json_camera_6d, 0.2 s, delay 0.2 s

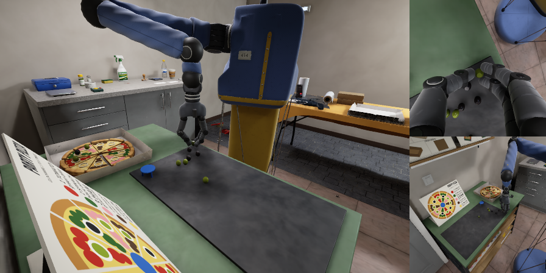R -52 20 832, -2 92 40, 97 -8 23, 8, tips 0 -16 176, 15 15 178, -15 13 178. Base. Camera 394, 2 -91 -41
{"arm": {"position": [-0.052, 0.020, 0.832], "rotation": [-0.248, -0.390, 0.887, 0.969, -0.084, 0.234], "gripper": 0.008, "thumb": [0.000, -0.016, 0.176], "index": [0.015, 0.015, 0.178], "middle": [-0.015, 0.013, 0.178]}, "base": [0.000, 0.000, 0.000]}

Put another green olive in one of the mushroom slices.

{"arm": {"position": [-0.089, -0.025, 0.811], "rotation": [-0.248, -0.390, 0.887, 0.969, -0.084, 0.234], "gripper": 0.004, "thumb": [0.000, -0.014, 0.175], "index": [0.015, 0.013, 0.177], "middle": [-0.015, 0.011, 0.177]}, "base": [0.000, 0.000, 0.000]}
